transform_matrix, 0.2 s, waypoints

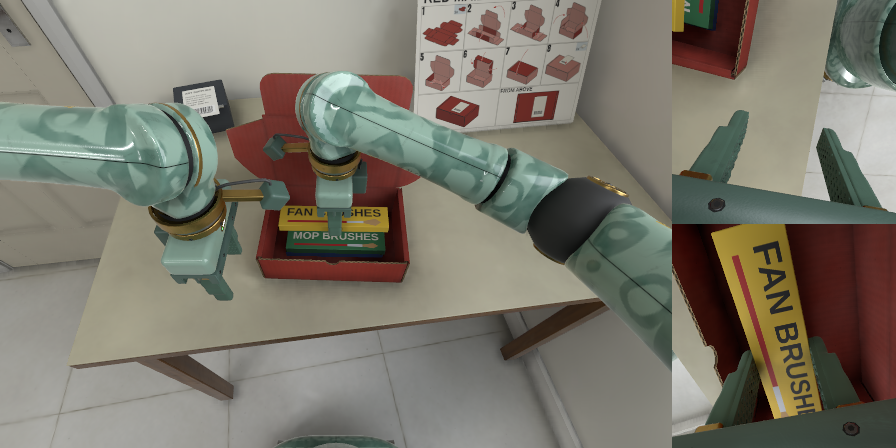R 481 2 103, 0 0 -100, 100 -2 0, 41. L 362 146 146, 0 -1 -100, -100 0 0, 58. Base. Head 0 55. Camera 158 0 544, 57 0 -82, 0 -100 0
right matrix: 0.018 1.000 0.001 0.481 1.000 -0.018 -0.004 0.002 -0.004 0.001 -1.000 0.103; gripper: 0.041
left matrix: -0.002 -1.000 -0.005 0.362 -1.000 0.002 -0.009 0.146 0.009 0.005 -1.000 0.146; gripper: 0.058
base: 0.000 0.000 0.000
head: 0.000 0.959

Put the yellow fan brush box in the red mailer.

right matrix: 0.018 1.000 0.003 0.482 1.000 -0.018 -0.002 0.001 -0.002 0.003 -1.000 0.098; gripper: 0.038
left matrix: -0.001 -1.000 -0.005 0.362 -1.000 0.001 -0.009 0.146 0.009 0.005 -1.000 0.146
head: 0.003 0.960
